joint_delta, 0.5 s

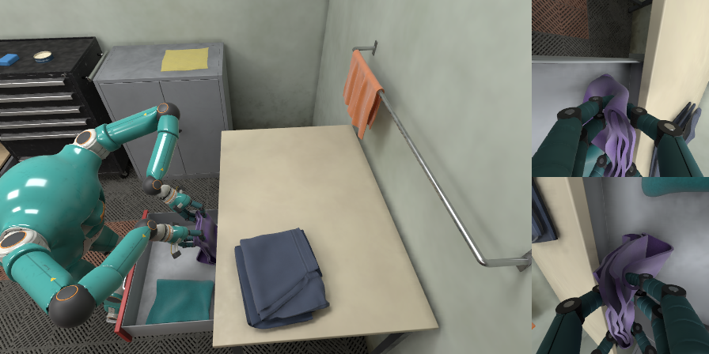R joints 130 65 -100 125 51 -52 -85, 552 -47 801, 56 33 -76, -78 -10 -62, 6, tips 0 -12 145, 12 13 144, -12 8 148. L joints 135 53 -100 125 56 -77 -64, 537 57 804, 63 0 -78, 78 10 62, 5, tips 0 11 146, 12 -13 146, -12 -9 147. Torso joints 304. Base. Camera 835 -626 1802, -4 67 -74, 100 5 0

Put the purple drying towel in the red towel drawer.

R446503490559459488551495t500523487i500489495m500478489 L461455489536500475574495t500475486i500517493m500520490 B500500500
